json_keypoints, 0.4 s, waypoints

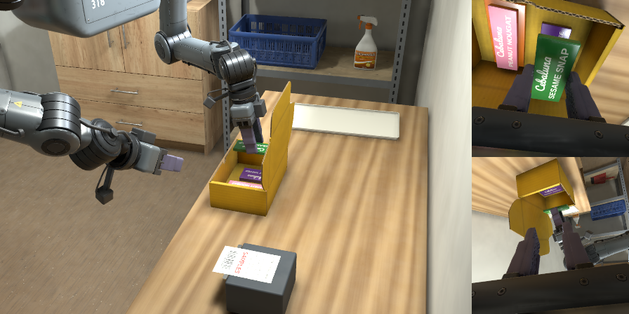R 312 -158 229, 3 81 -58, -100 2 -1, 33. L 313 170 107, 20 5 -98, -27 96 0, 44. Base. Camera 923 -836 784, -47 71 -52, 84 54 -2
{"right": {"points": [308.8, -256.0, 298.8, 338.4, -159.0, 229.4, 285.9, -157.7, 228.7]}, "left": {"points": [288.5, 163.6, 224.4, 304.1, 200.8, 106.9, 321.2, 139.1, 107.1]}, "base": [0.0, 0.0, 0.000]}

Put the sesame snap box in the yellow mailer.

{"right": {"points": [308.7, -255.9, 298.7, 338.3, -158.9, 229.4, 285.8, -157.6, 228.7]}, "left": {"points": [297.5, 166.4, 195.1, 313.4, 202.4, 77.7, 330.0, 143.1, 77.9]}, "base": [-0.1, 0.0, 0.000]}
